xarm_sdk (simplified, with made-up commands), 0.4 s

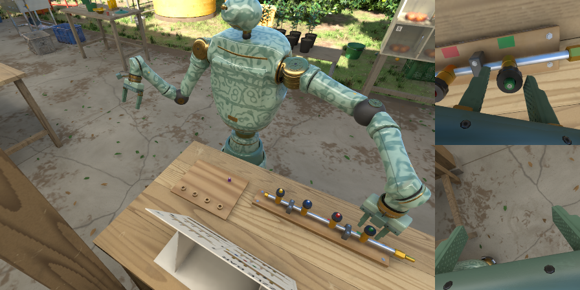R 409 -501 142, 48 0 -88, 0 -100 0, 110. L 388 697 103, 0 0 -100, 28 96 0, 44. Base. Camera 967 521 791, -59 -45 -67, -60 80 0
right.set_servo_cartesian([409.3, -501.2, 142.4, -179.8, -28.8, -0.1])
right.set_gripper_position(850)
left.set_servo_cartesian([388.4, 697.3, 102.7, -179.9, 0.1, 163.6])
left.set_gripper_position(343)
base.move(0.0, 0.0, 0.0)

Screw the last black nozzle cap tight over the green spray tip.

right.set_servo_cartesian([409.2, -501.4, 142.4, -179.8, -28.8, -0.1])
left.set_servo_cartesian([387.7, 699.1, 103.4, -180.0, 0.1, 164.2])
base.move(0.1, 0.0, 0.0)
